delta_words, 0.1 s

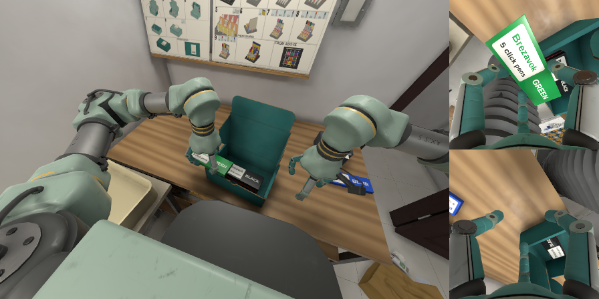R 242 414 224, 0 100 0, -100 0 5, 78, tips 0 -47 147, 41 23 147, -40 23 147. L -58 417 305, 0 100 0, 51 0 86, 63, tips 0 50 147, 28 -20 144, -28 -20 144. Base. Head 18 49. Camera 535, 0 75 66, 100 0 0

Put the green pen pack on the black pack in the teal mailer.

R right 0 open 1t500500500i500501500m500500500 L right 51 down 2 near 30 tipaway 0 close 15t500487499i496507498m504507498 B500500500
